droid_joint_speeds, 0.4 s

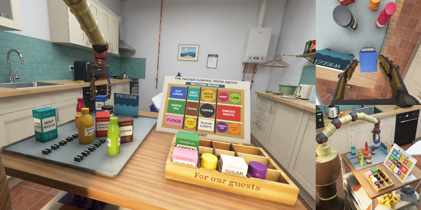R joints -12 58 14 47 0 60 -6, 817 166 123, 0 0 -100, -30 95 0, 74. Torso joints 361. Base. Camera 39 -360 288, 95 22 -22, 24 -97 7

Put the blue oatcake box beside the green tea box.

[0.00, 0.00, 0.00, 0.00, 0.00, 0.00, 0.00, 0.65, 0.000, 0.000, 0.000, 0.000]
